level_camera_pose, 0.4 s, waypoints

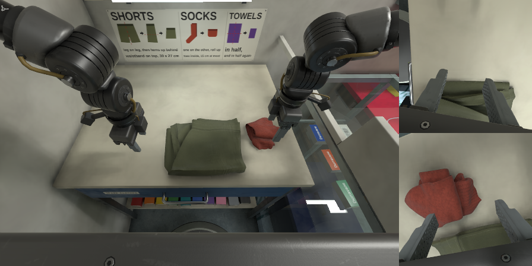R 252 449 343, 0 100 -1, -8 -1 -100, 80. L -189 441 287, -1 100 9, 9 -9 99, 50. Base. Head 0 54. Camera 696, 0 81 58, 100 0 0
R563612336500600499492499400080 L453610322499600509509491599050 B500500500 E500500

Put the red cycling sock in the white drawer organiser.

R563619347500600499492499400110
